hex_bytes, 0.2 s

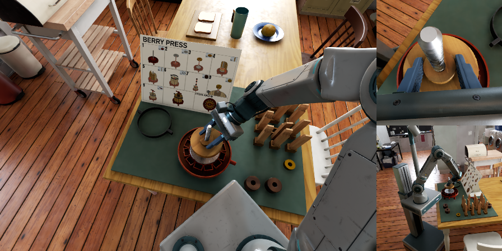R 64 578 267, -62 74 -26, -39 0 92, 46. Base. Head 52 61. Camera 763, 0 87 49, 100 0 0

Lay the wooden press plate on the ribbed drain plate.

6FC8009207F980380BAC5800800800800800
